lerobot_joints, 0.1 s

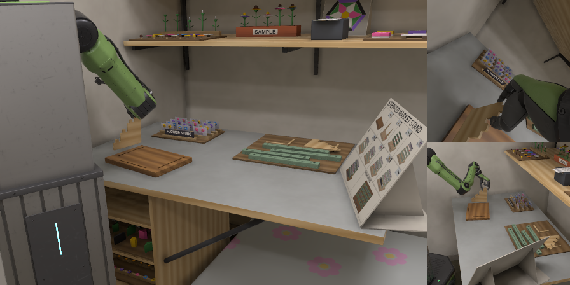R joints 15 38 101 -114 57, 433 -464 165, -26 -4 -97, 31 -95 -5, 18, tips 15 24 124, 15 71 125, 6 44 63, -10 41 59. Torso joints 756. Base. Camera -1167 144 559, 82 -50 -30, -53 -85 -3
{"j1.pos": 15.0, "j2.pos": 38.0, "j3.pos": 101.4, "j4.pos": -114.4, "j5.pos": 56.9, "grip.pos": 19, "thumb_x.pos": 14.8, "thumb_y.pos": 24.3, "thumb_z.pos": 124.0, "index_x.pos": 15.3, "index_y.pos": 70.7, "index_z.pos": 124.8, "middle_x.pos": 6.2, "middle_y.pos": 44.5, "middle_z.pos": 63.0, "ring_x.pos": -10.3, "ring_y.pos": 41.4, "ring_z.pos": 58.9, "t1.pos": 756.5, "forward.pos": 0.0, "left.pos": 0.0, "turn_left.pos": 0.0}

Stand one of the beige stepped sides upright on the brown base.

{"j1.pos": 15.0, "j2.pos": 38.0, "j3.pos": 101.4, "j4.pos": -114.4, "j5.pos": 56.9, "grip.pos": 3, "thumb_x.pos": 15.6, "thumb_y.pos": 33.5, "thumb_z.pos": 122.0, "index_x.pos": 16.3, "index_y.pos": 61.8, "index_z.pos": 123.0, "middle_x.pos": 6.2, "middle_y.pos": 44.6, "middle_z.pos": 63.0, "ring_x.pos": -10.3, "ring_y.pos": 41.3, "ring_z.pos": 58.6, "t1.pos": 756.5, "forward.pos": 0.2, "left.pos": 0.0, "turn_left.pos": 0.0}
